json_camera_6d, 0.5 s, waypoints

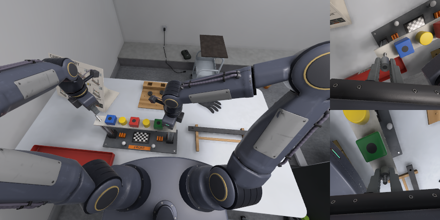R 29 68 612, 0 53 85, 38 -78 49, 18. L -313 -1 584, 0 53 85, 79 52 -33, 19. Base. Head 0 58. Camera 789, 0 -53 -85
{"right": {"position": [0.029, 0.068, 0.612], "rotation": [-0.925, -0.325, 0.199, 0.380, -0.785, 0.489], "gripper": 0.018}, "left": {"position": [-0.313, -0.001, 0.584], "rotation": [0.611, -0.672, 0.418, 0.791, 0.517, -0.327], "gripper": 0.019}, "base": [0.000, 0.000, 0.000], "head": [0.002, 1.011]}

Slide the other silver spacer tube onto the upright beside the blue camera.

{"right": {"position": [0.029, 0.068, 0.613], "rotation": [-0.925, -0.324, 0.198, 0.380, -0.784, 0.491], "gripper": 0.008}, "left": {"position": [-0.318, 0.009, 0.584], "rotation": [0.611, -0.672, 0.419, 0.792, 0.517, -0.326], "gripper": 0.008}, "base": [0.000, 0.000, 0.001], "head": [0.002, 1.009]}
